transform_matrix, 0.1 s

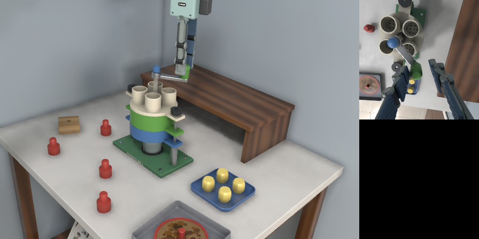R 641 -27 268, -1 0 -100, 90 44 -1, 43. Base. Camera -9 -680 607, 62 63 -48, 73 -68 6
matrix: -0.444 0.896 -0.007 0.641 0.896 0.444 -0.001 -0.027 0.002 -0.007 -1.000 0.268; gripper: 0.043
base: 0.000 0.000 0.000

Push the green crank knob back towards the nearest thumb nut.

matrix: -0.444 0.896 -0.007 0.638 0.896 0.444 -0.001 -0.029 0.002 -0.007 -1.000 0.268; gripper: 0.034
